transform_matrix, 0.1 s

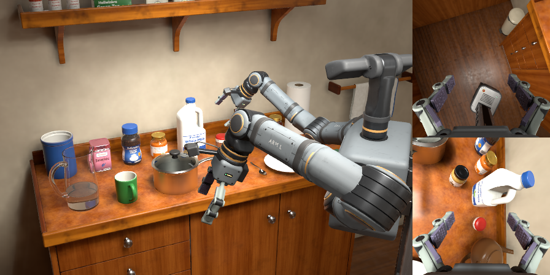R 680 -542 199, 68 1 -73, 59 -60 54, 106. L 387 330 325, 41 15 -90, 46 -89 6, 106. Camera 4 1212 925, 36 -84 -40, -92 -39 -1
right matrix: 0.435 0.592 0.679 0.680 0.802 -0.597 0.006 -0.542 0.409 0.541 -0.734 0.199; gripper: 0.106
left matrix: 0.791 0.456 0.408 0.387 0.435 -0.888 0.150 0.330 0.430 0.059 -0.901 0.325; gripper: 0.106

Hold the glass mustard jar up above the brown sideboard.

right matrix: 0.608 0.444 0.659 0.703 0.576 -0.817 0.019 -0.510 0.547 0.367 -0.752 0.174
left matrix: 0.791 0.456 0.409 0.388 0.435 -0.888 0.148 0.330 0.430 0.060 -0.901 0.325
